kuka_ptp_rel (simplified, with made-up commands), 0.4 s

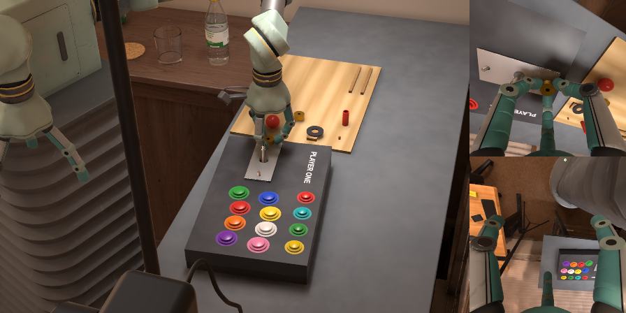R joints 103 42 -71 138 -107 125 146, 305 -168 274, 0 0 -100, 0 100 0, 142, tips 0 -82 147, 71 41 147, -71 41 147. L joints 87 69 -98 124 -127 98 -167, 382 336 79, -1 0 -100, -97 23 1, 19, tips 0 18 146, 15 -9 146, -15 -9 146. Torso joints 409. Base. Camera 1208 -625 1022, -55 57 -61, 74 67 -5

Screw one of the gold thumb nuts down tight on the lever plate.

L: PTP_REL {A1 0.54, A2 0.14, A3 0.60, A4 0.17, A5 0.38, A6 1.04, A7 1.63}
L: GRIP(5.8)
L: SET_thumb({thumb_x 0.0, thumb_y 13.8, thumb_z 6.0})
L: SET_index({index_x 17.3, index_y -12.5, index_z 11.0})
L: SET_middle({middle_x -17.7, middle_y -7.5, middle_z 10.0})
